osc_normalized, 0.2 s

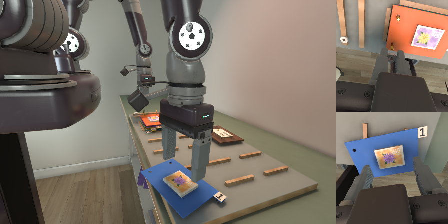R 309 -267 84, 1 0 -100, 30 -95 0, 75. L 326 187 114, 0 0 -100, 0 -100 0, 17. Base. Camera 185 -514 261, 33 91 -26, 94 -34 3

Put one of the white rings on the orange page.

[0.000, 0.000, 0.000, 0.000, 0.000, 0.000, -0.59, -0.003, -0.004, -0.070, 0.000, 0.000, 0.000, 0.69, 0.000, 0.000, 0.000]
